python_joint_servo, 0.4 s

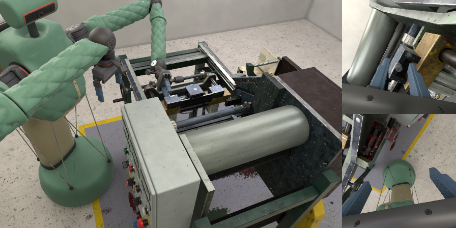R joints 122 46 -89 125 -58 97 -99, 529 -120 1187, 0 0 -100, 0 -100 0, 110. L joints 110 71 -125 136 -46 -18 56, 652 171 987, 63 -77 -9, -25 -10 -96, 34. Torso joints 554. Camera 1033 -743 1845, -26 65 -71, 91 40 4
right.servo_j([2.132, 0.797, -1.549, 2.174, -1.010, 1.689, -1.727])
right.gripper.move(0.110)
left.servo_j([1.912, 1.239, -2.185, 2.372, -0.809, -0.306, 0.973])
left.gripper.move(0.034)
torso.move(0.554)

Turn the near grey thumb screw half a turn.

left.servo_j([1.912, 1.238, -2.184, 2.372, -0.808, -0.307, 0.974])
left.gripper.move(0.000)
